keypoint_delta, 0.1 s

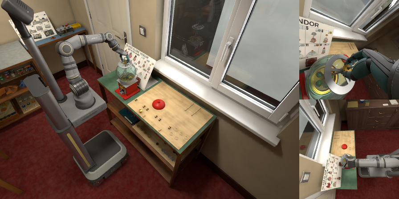R -194 789 1140, 0 100 0, 95 0 -31, 16, tips 8 26 104, 20 51 104, 6 56 106. Base. Camera 1920, 0 74 68, 100 0 0

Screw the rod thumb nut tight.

R500500499519501502482501498t507525490i498490497m499484493 B500500500
